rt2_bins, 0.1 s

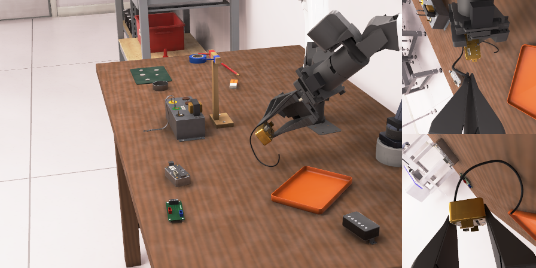R 297 -109 88, 87 28 -41, -49 36 -79, 38. L 251 6 207, 29 -68 -68, -30 61 -74, 2. Camera 955 1204 706, -32 -86 -39, -93 36 -3

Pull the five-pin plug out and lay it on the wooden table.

0 122 123 125 134 139 127 161 132 126 121 141 125 123 255
